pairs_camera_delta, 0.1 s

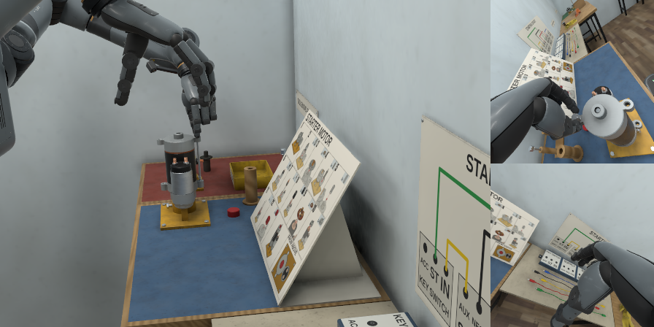R -111 -94 884, 5 95 31, 100 -3 -7, 96, tips 17 -13 122, 29 106 123, 6 107 125, -18 107 121. L -116 -83 1578, 7 95 30, -41 -25 88, 2, tips 17 -35 124, 25 -63 125, 6 -43 75, -13 -40 67. Base. Camera 1461, -5 -95 -31

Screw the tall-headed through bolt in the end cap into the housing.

R: position x=+1 y=+0 z=+0 rotation rx=+0.0 ry=+0.0 rz=+0.1 | L: position x=+1 y=+1 z=-3 rotation rx=+1.6 ry=+24.6 rz=+8.3 grip=-2 thumb thumb_x=+1 thumb_y=-16 thumb_z=-6 index index_x=-1 index_y=+15 index_z=-6 middle middle_x=+0 middle_y=+0 middle_z=-3 ring ring_x=+0 ring_y=+0 ring_z=-3 | base forward=+0 left=+0 turn_left=+0.0
